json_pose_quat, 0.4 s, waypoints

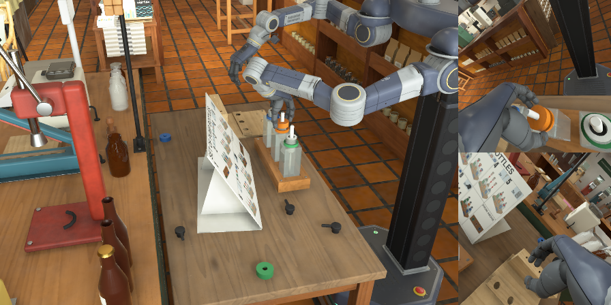R 543 -316 225, 0 0 -100, 96 26 0, 23, tips 15 28 124, 24 66 125, 7 66 125, -10 40 66, -21 39 59. L 469 -46 175, -2 3 -100, 82 58 0, 54, tips 15 -13 124, 24 -82 126, 6 -82 126, -10 -42 58, -22 -41 52. Base. Camera 907 1217 861, -17 -84 -52, -98 21 -2
{"right": {"position": [0.543, -0.316, 0.225], "rotation": [0.002, 0.607, 0.795, 0.000], "gripper": 0.023, "thumb": [0.015, 0.028, 0.124], "index": [0.024, 0.066, 0.125], "middle": [0.007, 0.066, 0.125], "ring": [-0.010, 0.040, 0.066], "little": [-0.021, 0.039, 0.059]}, "left": {"position": [0.469, -0.046, 0.175], "rotation": [0.016, -0.461, -0.887, -0.010], "gripper": 0.054, "thumb": [0.015, -0.013, 0.124], "index": [0.024, -0.082, 0.126], "middle": [0.006, -0.082, 0.126], "ring": [-0.010, -0.042, 0.058], "little": [-0.022, -0.041, 0.052]}, "base": [0.000, 0.000, 0.000]}

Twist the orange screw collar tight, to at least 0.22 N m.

{"right": {"position": [0.543, -0.315, 0.225], "rotation": [0.003, 0.604, 0.797, 0.000], "index": [0.024, 0.065, 0.125], "ring": [-0.010, 0.040, 0.065], "little": [-0.021, 0.039, 0.060]}, "left": {"position": [0.467, -0.044, 0.175], "rotation": [0.017, -0.088, -0.996, -0.003], "gripper": 0.059, "thumb": [0.015, -0.010, 0.124], "index": [0.024, -0.084, 0.126], "middle": [0.006, -0.084, 0.126], "ring": [-0.010, -0.040, 0.065], "little": [-0.021, -0.039, 0.057]}}
